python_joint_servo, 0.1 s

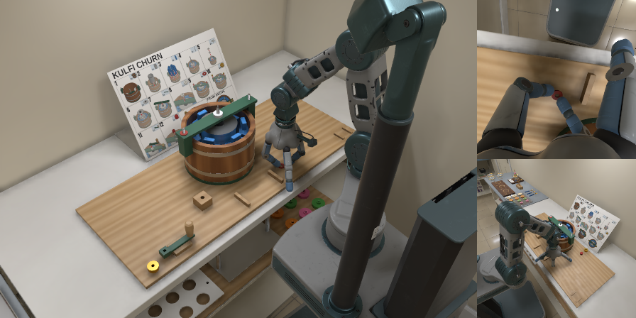R joints 56 -69 10 136 1 34 -46, 414 -76 26, 0 -1 -100, 50 86 -1, 14, tips 0 -19 154, 119 0 142, 0 13 152, -119 0 142. Torso joints 583. Base. Camera -372 686 1039, 59 -44 -68, -60 -80 0
arm.servo_j([0.969, -1.210, 0.177, 2.380, 0.010, 0.591, -0.808])
arm.gripper.move(0.014)
arm.move_thumb(0.000, -0.019, 0.154)
arm.move_index(0.119, 0.000, 0.142)
arm.move_middle(0.000, 0.013, 0.152)
arm.move_ring(-0.119, 0.000, 0.142)
torso.move(0.583)
base.move(0.000, 0.000, 0.000)

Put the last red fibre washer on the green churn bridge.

arm.servo_j([0.969, -1.209, 0.190, 2.381, 0.002, 0.571, -0.808])
arm.gripper.move(0.000)
arm.move_thumb(0.000, 0.004, 0.140)
arm.move_index(0.112, 0.000, 0.147)
arm.move_middle(0.000, -0.017, 0.129)
arm.move_ring(-0.112, 0.000, 0.147)
